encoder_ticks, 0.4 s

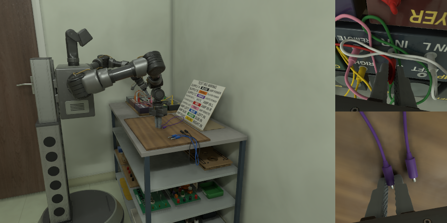R joints 109 14 -125 103 -57 11 -36, 512 -140 23, 0 0 -100, 53 -85 0, 12. L joints 113 57 -120 98 -52 -4 120, 625 425 105, 49 -8 -87, 17 99 0, 11. Torso joints 634. Base. Camera 39 -1516 501, 35 90 -26, 93 -36 0
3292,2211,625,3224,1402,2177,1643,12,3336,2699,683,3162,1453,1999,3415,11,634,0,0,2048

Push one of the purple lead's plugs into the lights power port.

3329,2216,645,3237,1384,2210,1650,0,3334,2704,684,3167,1458,1995,3413,0,634,0,0,2048
